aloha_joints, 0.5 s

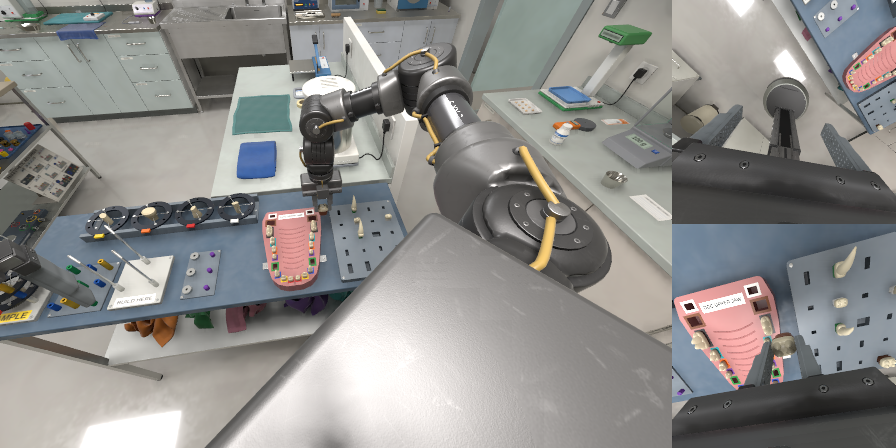R joints 92 52 -113 97 -68 -1 -8, 494 -412 137, 0 0 -100, -62 -79 0, 31. L joints 138 20 -100 126 -67 40 -160, 370 111 463, 0 0 -100, 0 -100 0, 110. Torso joints 912. Base. Head -47 52. Camera 101 -56 718, 43 -45 -78, -73 -69 0
[2.404, 0.342, -1.747, 2.192, -1.165, 0.694, -2.785, 1.00, 1.602, 0.916, -1.975, 1.700, -1.195, -0.026, -0.132, 0.28, 0.912, 0.000, 0.000, 0.000, -0.813, 0.901]

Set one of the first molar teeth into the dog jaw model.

[2.403, 0.344, -1.747, 2.193, -1.165, 0.694, -2.785, 1.00, 1.566, 0.583, -1.941, 1.297, -1.210, 0.095, -0.175, 0.00, 0.912, 0.000, 0.000, 0.000, -0.813, 0.901]
